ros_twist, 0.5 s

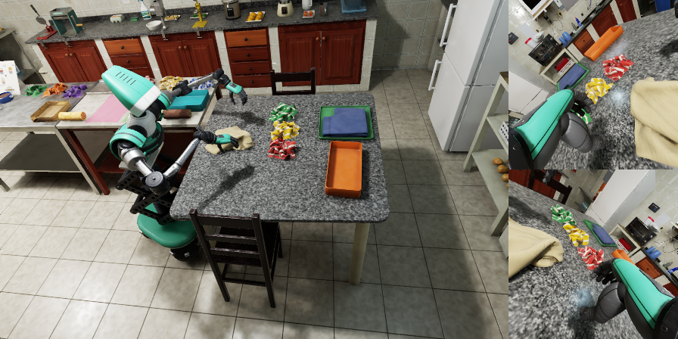R 570 -49 932, 17 13 -98, 81 55 21, 60, tips 15 9 124, 21 84 125, 4 84 125, -12 85 122, -27 87 109. L 570 356 979, 9 -4 -99, -94 32 -10, 54, tips 15 -12 125, 21 -81 125, 4 -82 125, -12 -82 122, -28 -84 110. Base. Camera 1044 -1476 2109, -18 72 -68, 98 12 -13

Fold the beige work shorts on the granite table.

right_twist: {linear: {x: 0.000, y: 0.000, z: 0.000}, angular: {x: 0.00, y: 0.00, z: 0.00}}
right_gripper: {position: 0.060}
right_thumb: {thumb_x: 0.000, thumb_y: 0.000, thumb_z: 0.000}
right_index: {index_x: 0.000, index_y: 0.000, index_z: 0.000}
right_middle: {middle_x: 0.000, middle_y: 0.000, middle_z: 0.000}
right_ring: {ring_x: 0.000, ring_y: 0.000, ring_z: 0.000}
right_little: {little_x: 0.000, little_y: 0.000, little_z: 0.000}
left_twist: {linear: {x: -0.057, y: -0.020, z: -0.177}, angular: {x: 0.05, y: 0.14, z: 0.35}}
left_gripper: {position: 0.046}
left_thumb: {thumb_x: 0.000, thumb_y: -0.007, thumb_z: 0.000}
left_index: {index_x: 0.000, index_y: 0.004, index_z: 0.000}
left_middle: {middle_x: 0.000, middle_y: 0.006, middle_z: 0.000}
left_ring: {ring_x: 0.000, ring_y: 0.004, ring_z: 0.000}
left_little: {little_x: 0.000, little_y: 0.005, little_z: 0.000}
cmd_vel: {linear: {x: 0.000, y: 0.000}, angular: {z: 0.000}}
